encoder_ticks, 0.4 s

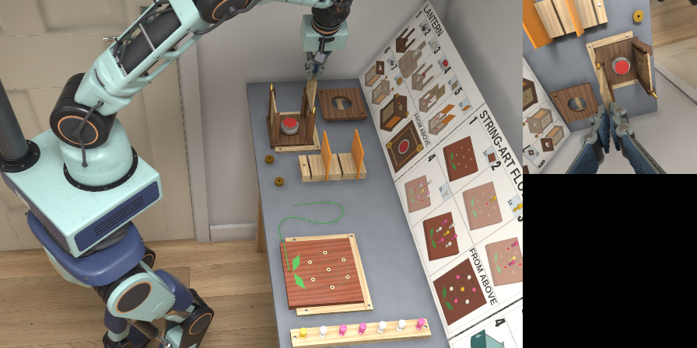R joints 50 40 46 93 -15 50 -55, 581 -105 210, 19 23 -95, -76 64 0, 3. Torso joints 404. Base. Camera -308 -749 1061, 49 44 -75, 69 -72 3
2622,2498,2568,3107,1875,2613,1424,3,404,0,0,2048

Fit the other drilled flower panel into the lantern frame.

2604,2539,2538,3130,1851,2551,1428,0,404,0,0,2048
